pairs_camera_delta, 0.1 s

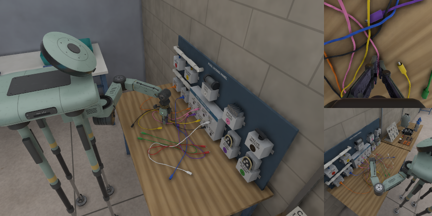R 19 102 1539, 0 77 63, -34 60 -73, 2. Base. Camera 1072, 0 -77 -63

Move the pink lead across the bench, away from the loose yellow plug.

position x=-1 y=-5 z=-5 grip=-2 | base forward=+0 left=+0 turn_left=+0.0
